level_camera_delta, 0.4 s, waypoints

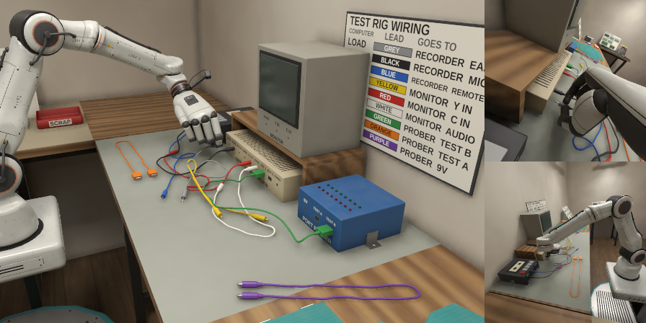R -85 483 1207, 29 96 -3, 40 -15 -90, 0, tips 24 53 154, 27 78 156, 9 64 89, -15 61 79, -31 59 72. Base. Camera 519, 0 40 92, 100 0 0

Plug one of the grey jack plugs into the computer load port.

R506503503500500500500t504524486i504478486m500500500r500501500l501499500 B500500500
